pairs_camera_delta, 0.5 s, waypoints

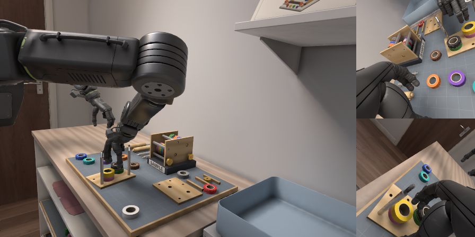R -213 146 778, -6 98 20, -70 -18 69, 53, tips 12 6 105, 20 72 105, 6 72 105, -8 34 55, -18 33 49. L -329 27 1020, -6 98 19, -97 -11 23, 53, tips 13 -6 105, 20 -71 105, 5 -72 105, -8 -34 55, -18 -33 50. Base. Camera 401, 6 -98 -20

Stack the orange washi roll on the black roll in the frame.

R: position x=+91 y=-66 z=-84 rotation rx=-1.2 ry=+18.7 rz=+3.5 grip=+1 thumb thumb_x=+0 thumb_y=-1 thumb_z=+0 index index_x=+0 index_y=+0 index_z=+0 middle middle_x=+0 middle_y=+0 middle_z=+0 ring ring_x=+0 ring_y=+0 ring_z=+0 little little_x=+0 little_y=+0 little_z=+1 | L: position x=+85 y=+92 z=-16 rotation rx=+0.4 ry=-3.3 rz=-0.6 thumb thumb_x=+0 thumb_y=+0 thumb_z=+0 index index_x=+0 index_y=+0 index_z=+0 middle middle_x=+0 middle_y=+0 middle_z=+0 ring ring_x=+0 ring_y=+0 ring_z=+0 little little_x=+0 little_y=+0 little_z=+0 | base forward=+0 left=+0 turn_left=+0.0
